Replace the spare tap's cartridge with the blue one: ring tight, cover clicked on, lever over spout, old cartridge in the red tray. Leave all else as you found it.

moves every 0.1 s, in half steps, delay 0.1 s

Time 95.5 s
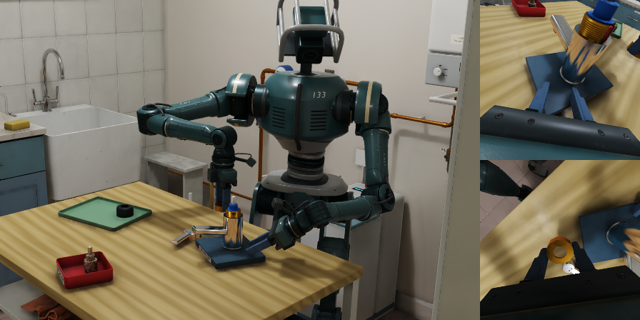C516 R496663697500600500546500411047e435608742 L514679656417554515518501598040e611658701

R508444461502464499500e513470472
R508448456500462500500e520466467
R511452453500462500500e523476465
R511456448500464500500e527482463
R511460444500464500500e529480462
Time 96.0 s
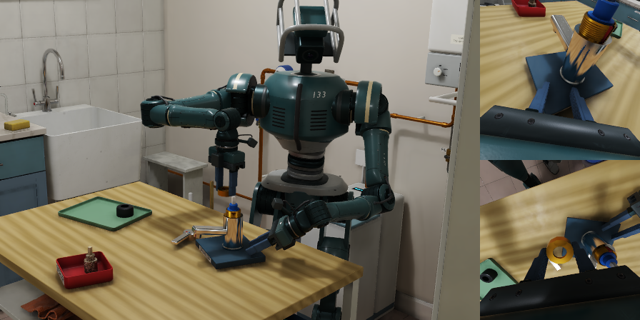C516 R498649687500600500572500430047e439602735 L514679656417554515518501598040e611658701

R512466441500462500500
R513470439500462500500
R514474436500464500500
R513482434500464500500
R512498437500464500500
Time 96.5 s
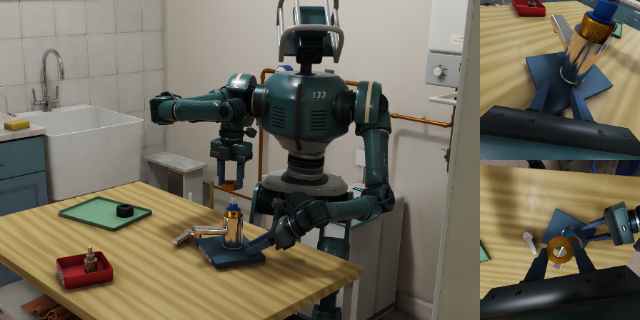C516 R503640670500600500593500462047e450597722 L514679656417554515518501598040e611658701

R511516444500466500500
R507538464500478500500
R502554486
R498550496
R496534497500494500500
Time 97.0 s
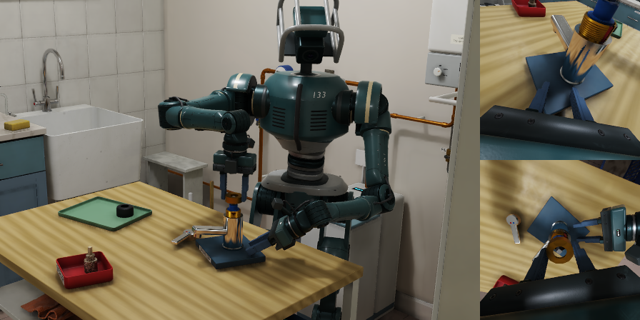C516 R505648662500600500598500478047e455600718 L514679656417554515518501598040e611658701

R498518496500456500500
R499506498500418500500
R499502498502400499500
R498502496502404499500
R500502496502440499500
